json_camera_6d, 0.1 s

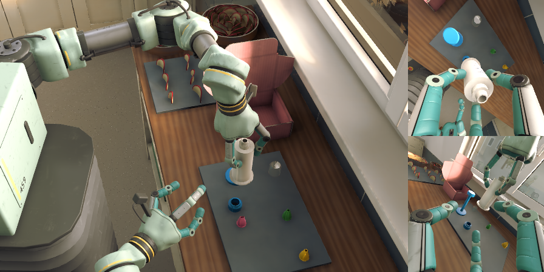R -29 136 1096, 59 -56 59, 81 44 -39, 76, tips 0 -46 147, 39 23 147, -40 23 147. L 89 39 1115, 20 67 72, 98 -16 -12, 41, tips 0 29 146, 25 -15 147, -24 -14 146. Base. Camera 1839, 1 -67 -74
{"right": {"position": [-0.029, 0.136, 1.096], "rotation": [0.038, -0.704, -0.709, 0.809, 0.439, -0.392], "gripper": 0.076, "thumb": [0.000, -0.046, 0.147], "index": [0.039, 0.023, 0.147], "middle": [-0.040, 0.023, 0.147]}, "left": {"position": [0.089, 0.039, 1.115], "rotation": [-0.039, -0.727, 0.686, 0.979, -0.165, -0.119], "gripper": 0.041, "thumb": [0.000, 0.029, 0.146], "index": [0.025, -0.015, 0.147], "middle": [-0.024, -0.014, 0.146]}, "base": [0.000, 0.000, 0.000]}

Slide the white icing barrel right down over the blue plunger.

{"right": {"position": [-0.029, 0.136, 1.096], "rotation": [0.039, -0.705, -0.708, 0.808, 0.439, -0.393], "gripper": 0.076, "thumb": [0.000, -0.047, 0.147], "index": [0.040, 0.023, 0.147], "middle": [-0.040, 0.023, 0.147]}, "left": {"position": [0.086, -0.031, 1.137], "rotation": [-0.050, -0.729, 0.682, 0.979, -0.171, -0.111], "gripper": 0.026, "thumb": [0.000, 0.015, 0.142], "index": [0.008, -0.004, 0.139], "middle": [-0.008, -0.004, 0.139]}, "base": [0.000, 0.000, 0.000]}
